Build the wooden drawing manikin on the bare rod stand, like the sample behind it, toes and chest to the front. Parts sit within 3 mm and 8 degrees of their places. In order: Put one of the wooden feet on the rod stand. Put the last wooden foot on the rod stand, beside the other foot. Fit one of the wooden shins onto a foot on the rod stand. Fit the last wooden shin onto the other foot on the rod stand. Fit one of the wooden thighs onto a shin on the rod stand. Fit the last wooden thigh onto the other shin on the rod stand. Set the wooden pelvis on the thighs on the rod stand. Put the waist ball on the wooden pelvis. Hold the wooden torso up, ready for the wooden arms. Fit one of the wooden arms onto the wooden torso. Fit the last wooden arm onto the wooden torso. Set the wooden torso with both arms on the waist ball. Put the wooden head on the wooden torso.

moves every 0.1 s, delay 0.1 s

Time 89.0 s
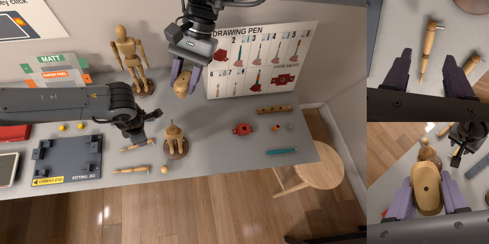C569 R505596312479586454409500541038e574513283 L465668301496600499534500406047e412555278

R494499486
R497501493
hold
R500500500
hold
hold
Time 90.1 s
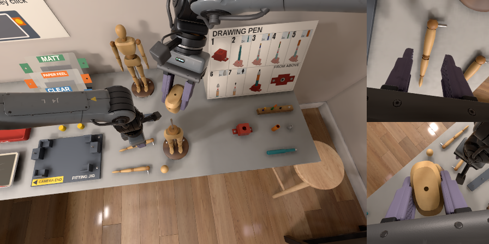C569 R499596300480586454408500540038e577513283 L461675299496600499534500406036e409562277

R492504483e504503502 L489526497e492521496
R495505490 L493521498e492522495
R497505494 L495515498e494516496
R499505498 L498509499e497508498
R500506500 L500504500
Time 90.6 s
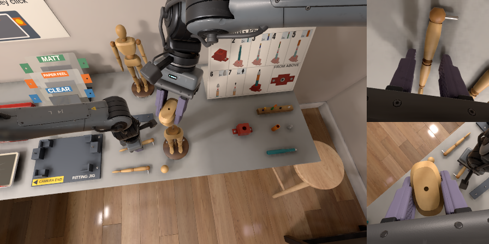C569 R497599294480586453409500541038e578514283 L458685298496600499534500406036e406570276

R500506501
R500509500
R500514499
R500518500 L500501500
R500520500
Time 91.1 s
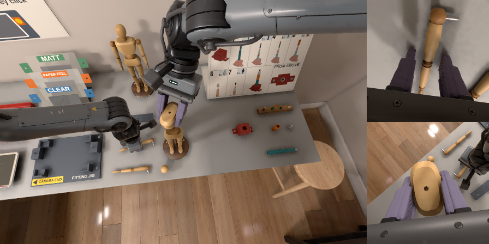C569 R497605294480586453409501540038e577517286 L458685298496600499534500406036e406571276

R500521500 L500500500
R500522500
R500521500
R500516499
R500512499
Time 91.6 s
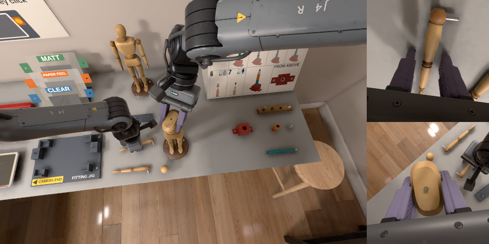C569 R497615294479586453409500541038e576521289 L458685298496600499534500406036e406571276

R500508500
R500506500
hold
R500501500
hold
hold
L500500500500500500464
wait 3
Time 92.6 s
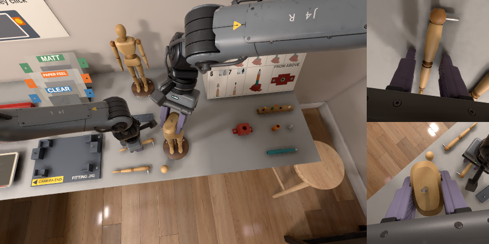C569 R497619294479586453409500541038e575523290 L458685298496600499534500406036e406571276

hold
hold
hold
hold
L500499500
L500496500
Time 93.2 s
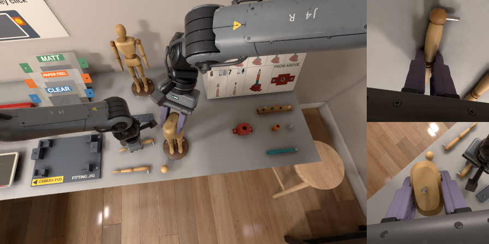C569 R497619294479586453409500541038e575524290 L458685298496600499534500406014e406571276

L502487501501500499500
L504475502501501497500
L509467506502505492500
L515464510504509484500
L520465513506512477500
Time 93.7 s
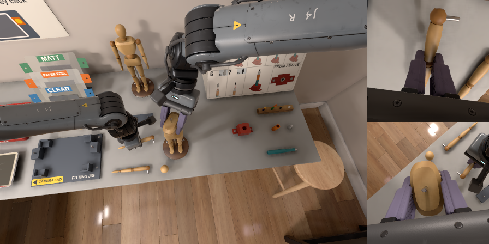C569 R497619294479586453409500541038e575524290 L460675299502600501531500405013e402566273

L523469515506514474500
L525473517506514473500
L525475518505514472500
L525475518503514472500e490508491
L525475517501514472500
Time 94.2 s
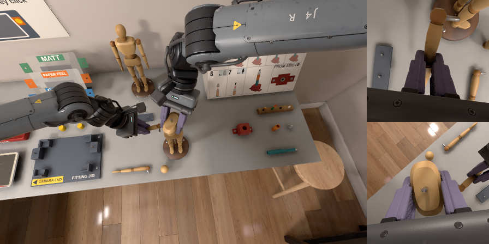C569 R497619294479586453409500541038e575523290 L474657309553585504504502400013e386566260

L525475517500514472500
L524475516499514473500
L523473516498514473500
L522472516496514472500
L522472514495513473500
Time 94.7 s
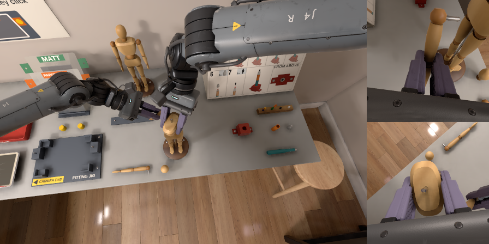C569 R497619295480586453409500541038e575524290 L486645317584552486481504402013e391573264

L522472512494512474500
L523474506494511477500
L524477497494509482500
L521484490496506489500
L514492486498503495500
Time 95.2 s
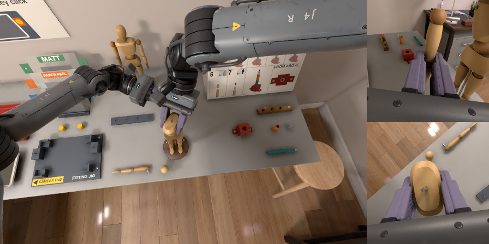C569 R497619294480586453409500541038e575524290 L499630321592507463462507408013e407587272

L508497487499501498500
L503499493
L502500497
hold
L500500500
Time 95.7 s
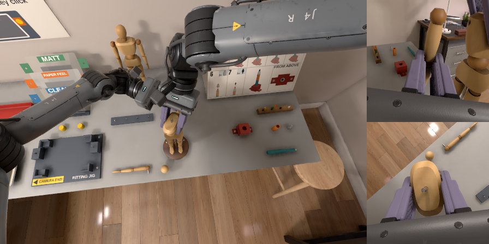C569 R497619295479586453409500541038e575524290 L502628317592504461461508408013e405588271

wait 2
L502501498
L505502495
L507503493
L507503492
L506503491
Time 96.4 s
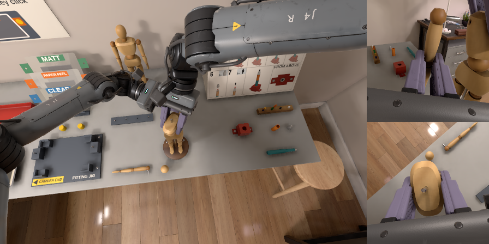C569 R497619294479586453409500541038e575524290 L504629315592504461461507408013e405589271

L503502492499500500500
L500501493
L499501494
L499500495
L498500495
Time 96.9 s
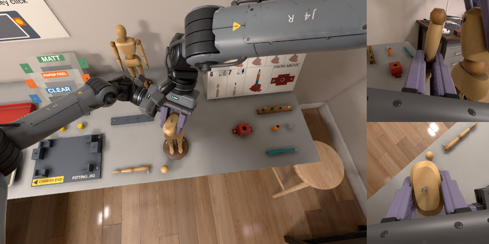C569 R497619294479586453409500541038e575524290 L506630311592504461461507408013e403590269

L497500494
L497500493
L497500493
L497500495
L498500497
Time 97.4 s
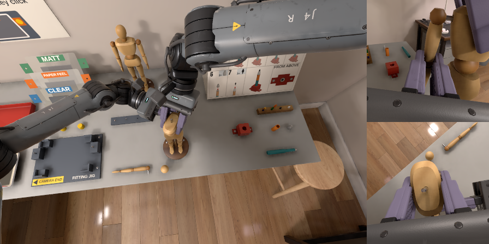C569 R497619294479586453409500541038e575524290 L504630308592504461461507408014e401590268

L499500498
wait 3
L500500500500500500510
L500500500500500500509
hold
hold
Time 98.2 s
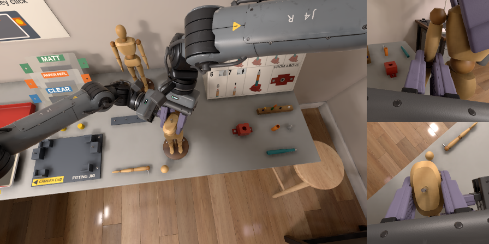C569 R497619295479586453409500541038e575524290 L504630307592504461461506408014e400590267

hold
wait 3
L499500501
L496500502
L489499505
L477499510
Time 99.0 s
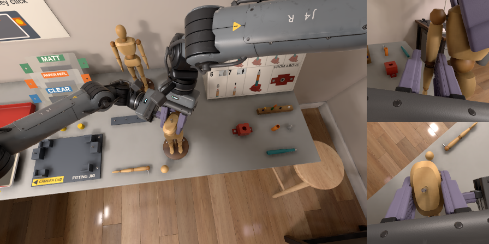C569 R497619294479586453409500541038e575524290 L503630307592504461461507408023e399589267

L467503508502499504500
L459511501504496511500
L461517492506494518500
L472520484507492523500
L483521479507491526500
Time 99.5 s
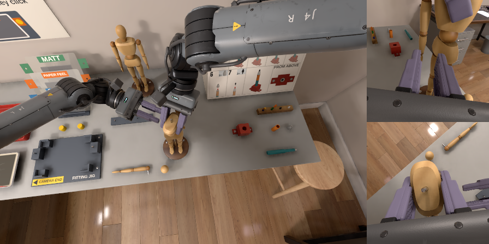C569 R497619294479586453409500541038e575524290 L486634308592520467465506407023e391579262

L487521477507490528500
L488520476506490529500
L488520476505490529500
L487520476504490529500
L487519476503490529500
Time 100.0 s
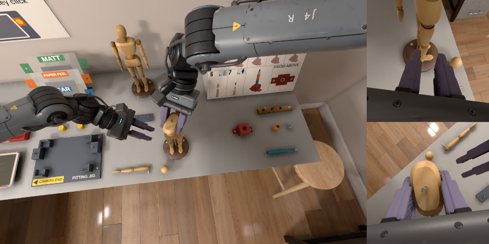C569 R497619295479586453409500541038e575524290 L478645296573567488481503402023e380565252

L487518476502489529500
L486517475501489529500
L485517476500490528500
L485518477499490528500
L484519479499491525500
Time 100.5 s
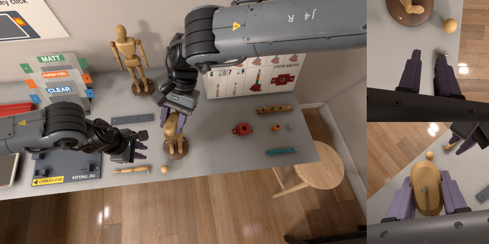C569 R497619295480586453409500541038e575524290 L469656281524597501502500400023e390557264

L485521482499492520500
L487522485499495514500
L490519491499497508500
L493513496
L497507499
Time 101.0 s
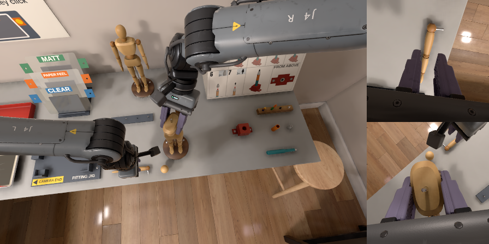C569 R497619295480586453409500541038e575524290 L463666273497600500512501401023e401560272

L499503500
hold
hold
R500499500500501500500 L498504499500500500514
R500497500500503500500 L496510499
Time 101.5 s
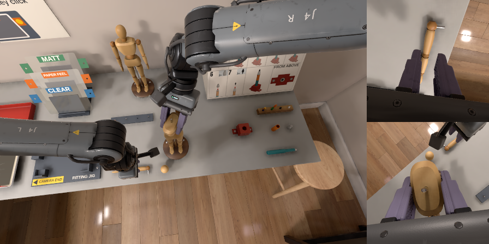C569 R497619294479586453409500541038e575524290 L462668273496600500513500401023e401561272

R499497500500506500500 L492518498
R499499500500508500500 L488525498500501500500e494512497
R499500500500511500500 L487528498e494515495
R499499500500513500500 L489526499e491520493
R499500500500516500500 L492521499e492521492
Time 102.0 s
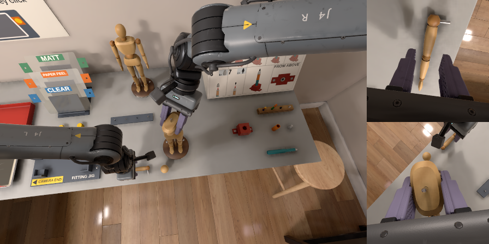C569 R497618295473586457416501554038e582526290 L456680272496600500512500401037e398570270

R499501500500518500500 L495515499e494516494
R499499500500518500500 L498508500e497508497
R499500501500518500500 L500504500e500505499
R499500501500519501500
R499500501500519501500 L500500500
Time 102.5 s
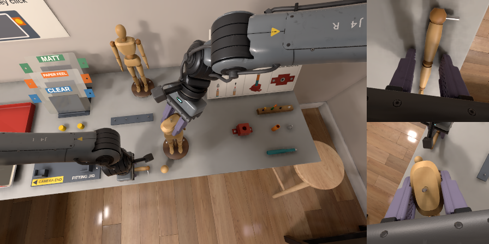C569 R496619295460586469439500579038e593530290 L455685272496600500512500401037e396575268

R499499501500518500500
R500500501500518500500
R500500501500519500500
R500500501500519500500
R500499501500518500500
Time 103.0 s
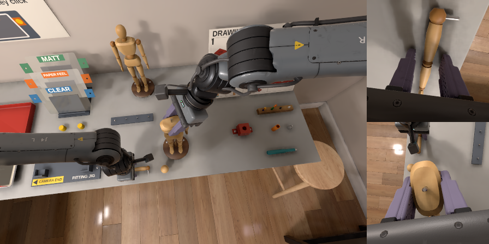C569 R496619296452586483467500595038e599532289 L455685272496600500512500401037e396575268

R500499501500518500500
R500500501500519500500
R500500501500519500500e500496498
R500500501500518500500
R500500501500518500500
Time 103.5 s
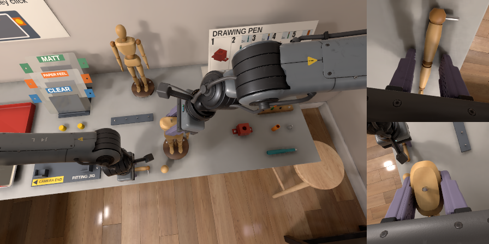C569 R496618296449586503506500600038e602532288 L455685272496600500512500401037e396575268

R500500501500518500500
R500499501500518500500
R501499501500519500500
R501500501500519500500
R500500500500517500500e483488500
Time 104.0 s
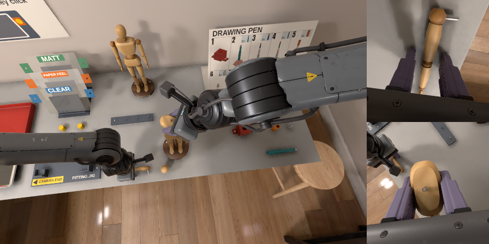C569 R496618297453586521541500591038e597529288 L455685272496600500512500401037e396574268

R500500500500514500500
R501500500500512500500
R501500500500509500500
R500501500500506499500
R500502500500504499500
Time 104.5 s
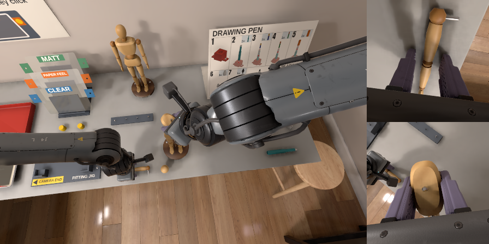C569 R497618297459585532561500579038e590525288 L455685272496600500512500401037e396574268

R500502499
hold
hold
L500500499500500500464
hold
hold
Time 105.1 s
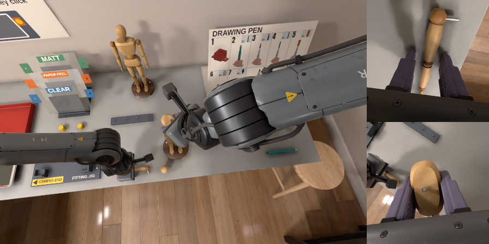C569 R497619297460586533563499578038e589525289 L455685272496600500512500401037e396574268

hold
hold
hold
L500499500
L500496500
L501488501500499499500
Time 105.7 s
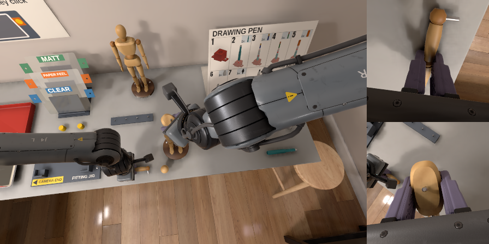C569 R497619297460586533563499578038e589525289 L455685272496600500512500401014e396574268

L503476503500498497500
L505469505501496491500
L508466508503492482500
L510467510504489477500
L511470513506489474500
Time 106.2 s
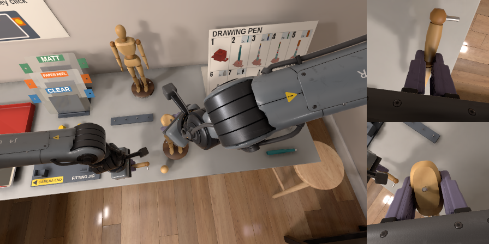C569 R496619297460586533563500578038e589525289 L457672274511599503519501402013e386568259

R500500499 L511472517509488474500
L510473519510488475500
L510473520511488475500
L509472521512488475500
L508472521514487476500
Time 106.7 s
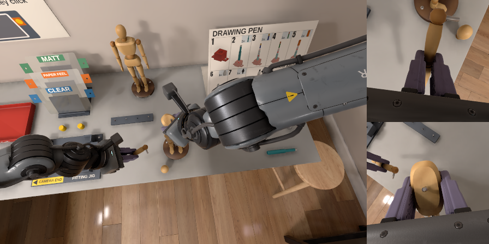C569 R497619297460586533563500578038e589525289 L463656284552582525541502409013e368570230

L508472521515487477500
L507471521516487478500
L506471521518487479500
L507472521519487480500e502512504
L510474520519487481500
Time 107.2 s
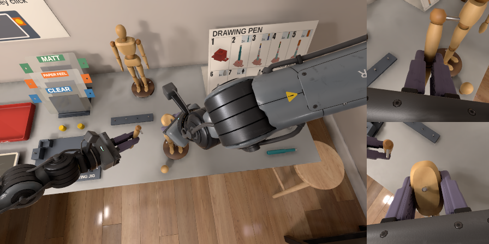C569 R497619298460586533563500578038e589525289 L467639297569539561565505424013e365576216

L514477517517489484500
L520482513514490487500
L522488510510493492500
L521495506505496496500
L515498503502499498500
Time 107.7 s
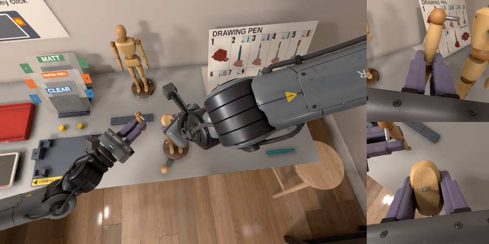C569 R496619297460586533563499578038e589525289 L475629305563506578577507437013e370587227

L508500500
L503500499
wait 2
L500501500
hold
L502501501
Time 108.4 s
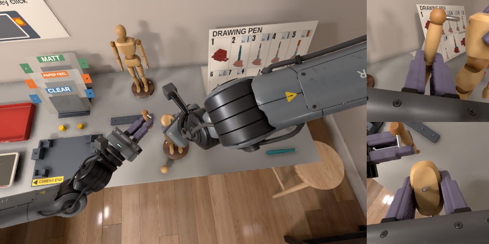C569 R497619297460586533563500578038e589525289 L479628305562504578578507438013e373590231

L505502503
L507503504
L510503505
L511503504500499500500
L510503502
